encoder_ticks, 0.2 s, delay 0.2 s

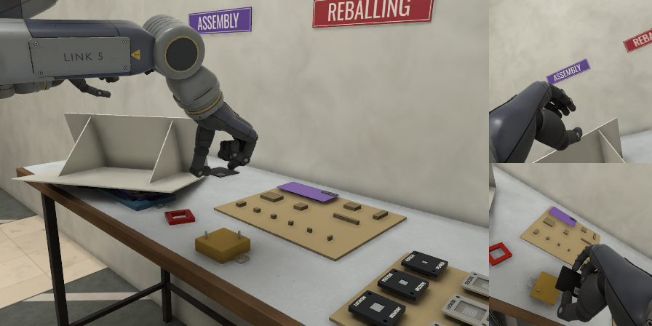R joints 3 -53 49 135 54 -58 -13, 209 -349 151, 8 14 -99, 92 -40 1, 24, tips 17 20 106, 17 74 108, 6 45 63, -10 43 56, -21 42 51. L joints 3 -32 -16 126 73 -12 -67, 406 49 274, 71 -44 -54, -59 2 -80, 30, tips 15 -24 124, 21 -69 125, 4 -69 125, -12 -70 122, -28 -72 109. Torso joints 670. Base. Camera -350 -633 335, 89 38 -25, 40 -92 1
2081,1444,2608,3580,2668,1389,1897,24,17,20,106,17,74,108,6,45,63,-10,43,56,-21,42,51,2085,1679,1861,3483,2879,1915,1289,30,15,-24,124,21,-69,125,4,-69,125,-12,-70,122,-28,-72,109,670,0,0,2048

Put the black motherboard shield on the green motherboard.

2081,1444,2609,3581,2668,1389,1897,9,16,24,105,18,68,106,6,45,63,-10,43,56,-21,42,51,2113,1638,1864,3437,3288,1883,861,29,15,-25,125,21,-69,125,4,-69,126,-12,-70,122,-27,-72,109,669,0,0,2048
